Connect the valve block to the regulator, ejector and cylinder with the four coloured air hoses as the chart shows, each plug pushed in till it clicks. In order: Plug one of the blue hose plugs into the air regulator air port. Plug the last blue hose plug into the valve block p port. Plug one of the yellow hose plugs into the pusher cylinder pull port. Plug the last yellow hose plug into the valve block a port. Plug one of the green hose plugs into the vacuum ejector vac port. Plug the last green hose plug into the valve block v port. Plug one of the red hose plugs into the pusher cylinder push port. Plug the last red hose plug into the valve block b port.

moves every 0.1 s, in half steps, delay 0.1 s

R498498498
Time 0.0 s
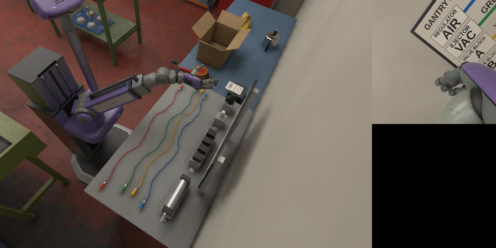C559 R550688438581498558558503419093t515490622i521603619m504605623r487605619l472601598e472704431

R498496498
R498490498e500492498
R498480498e500482500
R496470497e500472500
R496462497e500462502
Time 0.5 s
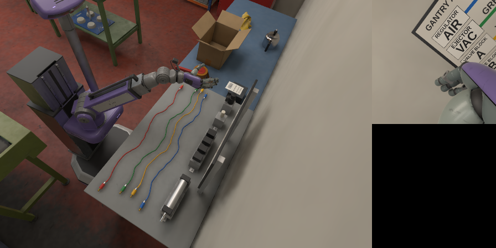C559 R551685438581498558558503419093t515490622i521603619m504605623r487605619l472601598e472701431

R496454497e500456500
R498448498e502450500
R498440498e502444500
R498442498e502444500
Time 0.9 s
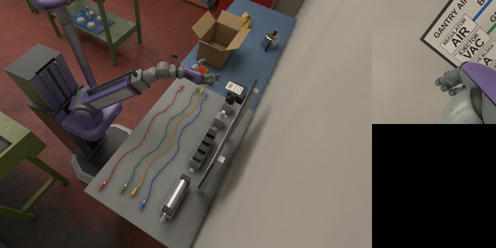C559 R550677438581498558558503419093t515490622i521603619m504605623r487605619l472601598e472694431

R498448498e502450502
R498450498e500452500
R498454498e500456500
R496460497e500462502
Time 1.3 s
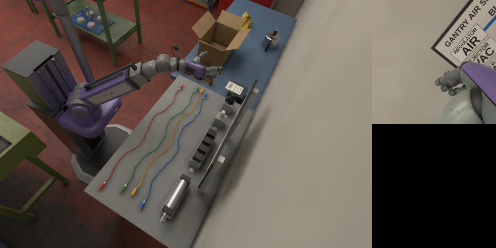C559 R551665438581498558558504419093t515490622i521603619m504605623r487605619l472601598e472681431

R496460497e498462500
R496460497e500462500
R498458498e502458502
R498452498e500454500
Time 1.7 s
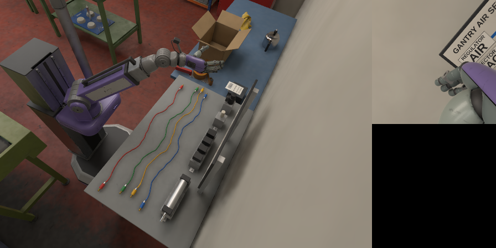C559 R550658438581498558558503419093t515490622i521603619m504605623r487605619l472601598e472675431

R498456498e502458502
R498456498e500458500
R496460497e500462500
R496458497e500460500
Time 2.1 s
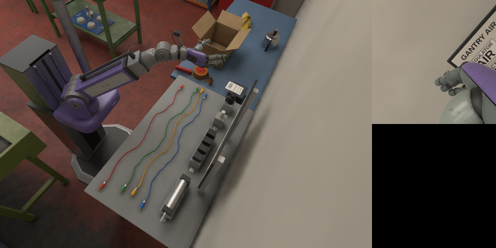C559 R551649438581498558558503419093t515490622i521603619m504605623r487605619l472601598e472666431

R496454497e500456500
R498450498e502450502
R498452498e502452502
R498450498e502452502
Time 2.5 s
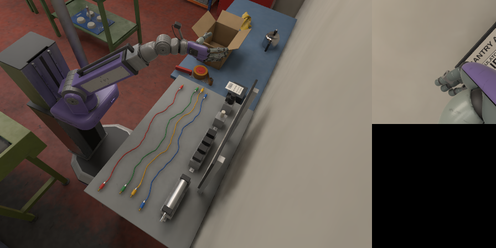C559 R550640438581498558558503419093t515490622i521603619m504605623r487605619l472601598e472657431

R496448497e500452500
R496456497e500458500
R498456498e500458500
R498462498e500462502
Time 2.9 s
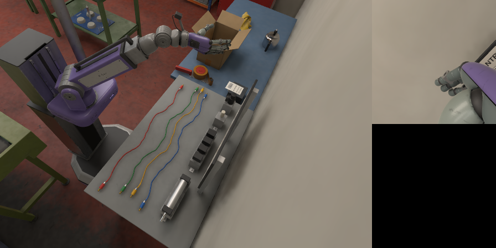C559 R550630438581498558558504419093t515490622i521603619m504605623r487605619l472601598e472646431

R498458498e500460500
R496462497e500464500
R496464497e500466502
R496472497e498472500
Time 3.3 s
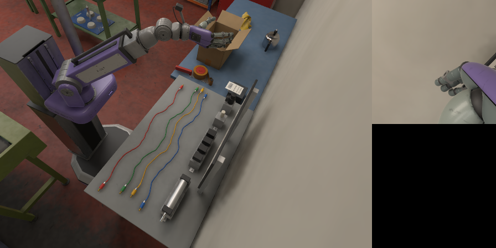C559 R551622438581498558558503419093t515490622i521603619m504605623r487605619l472601598e472638431

R498482498
hold
R498496498
hold
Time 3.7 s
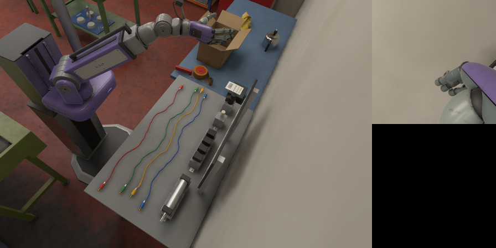C559 R551619438581498558558503419093t515490622i521603619m504605623r487605619l472601598e472636431

hold
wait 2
Ri498500500m500487501r500495501l500499500
Ri496500500m500463495r500474502l501486506
Ri495500500m501441477r501442488l504458504
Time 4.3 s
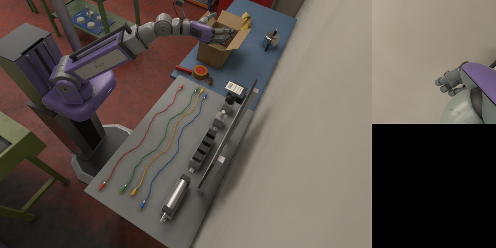C559 R551619438581498558558503419093t515490622i520603619m504598624r488603620l472601599e472636431

Rm502447467r503436465l508440486
Rm502467469r504454461l509447469
Ri499500500r503480469l507470469
Rm501496492
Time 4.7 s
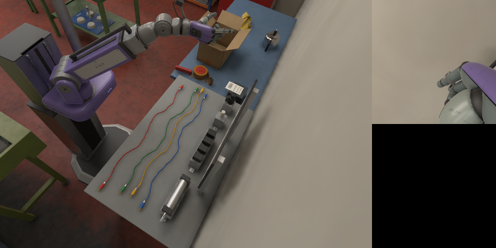C559 R551619438581498558558504419066t515490622i516603619m506539591r490534588l479537584e472636431

Rr500499495
R493516493499504504500t500503500i500497501r500499497l501499497
R489554484498512514500t500507500i500494502l501500498
R488588477496518522500t500510500i499492502
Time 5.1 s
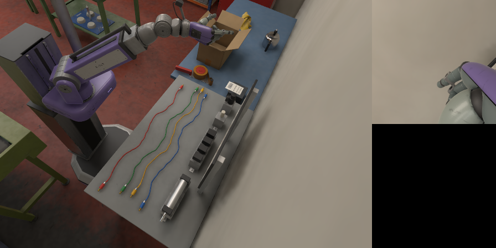C559 R550622438583500556556504418063t515492622i516602619m506537587r491531579l481532572e472636431

R492602476493522525500t500511500i499490502r500500499
R498602477493522525500t500511500i500490502
R502602476493522525500t500511500
R502600476495522528500t500510500i500495501
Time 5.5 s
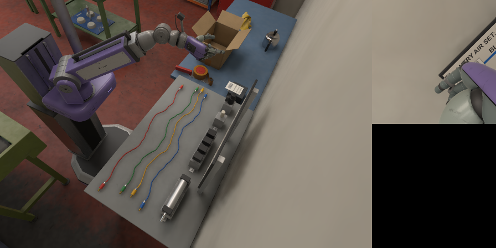C559 R550646432589519542541510409042t515506622i515589622m506536587r491531579l481532571e470649434

R502602476495522528500t500508500i500494501
R502600478495522528500t500506500i500491501
R498602477493522527500t500505500i500490501
R494600477493522527500t500504500i500490500
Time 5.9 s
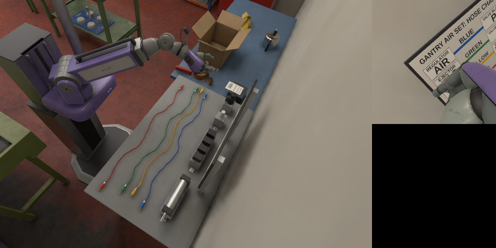C559 R550665428589534529526512404030t515514622i515582623m506536587r491531579l481532571e473656437

R488602476493522527500t500505500i500492500
R484602477495522526500t500505500
R480602476495522526500t500499500i500494500
R476600475495522526500t501514496i502479496m500499497r500499497l501500498
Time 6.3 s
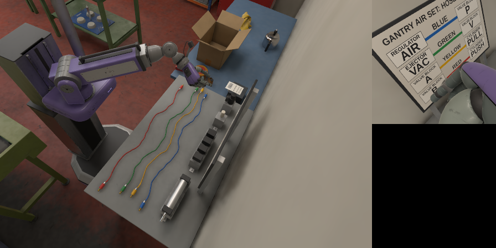C559 R548687423585551514509511401020t515520622i515573623m506536587r491531579l481532571e476666440

R472598475493522527500t500497500i499500500m499500500r500500499l501500500
R468598474493522527500t500499500i499505500m500500501
R468596474495520526500t500497501i499510501
R466594474495520526500t500502500i500505500
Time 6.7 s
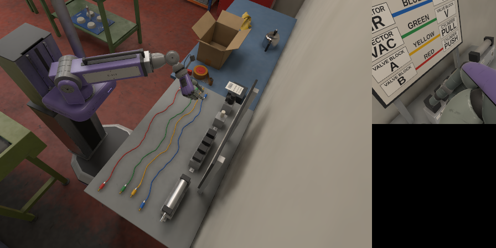C559 R542708417576565499493507401017t515520622i515569623m506536587r491531578l482532570e478678442

R464596473495520526500
R468586476496518524500
R477570480497516518500
R488544488498512514500
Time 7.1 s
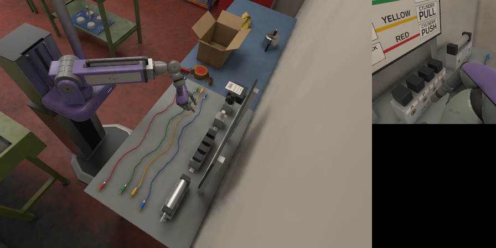C559 R535727412564576488479502402016t515523622i515572623m507536587r491531578l482532570e481690442

R495520493
hold
hold
hold
R498498500
